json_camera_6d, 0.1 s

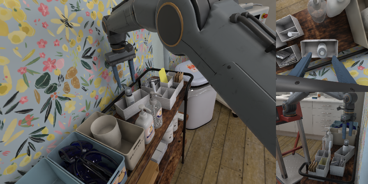R -59 -50 762, 14 81 57, -86 38 -33, 68. Camera 1297, -14 -81 -57
{"arm": {"position": [-0.059, -0.050, 0.762], "rotation": [0.484, 0.447, -0.752, -0.863, 0.382, -0.329], "gripper": 0.068}}

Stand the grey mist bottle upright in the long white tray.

{"arm": {"position": [-0.061, -0.064, 0.752], "rotation": [0.484, 0.444, -0.754, -0.864, 0.381, -0.330], "gripper": 0.068}}
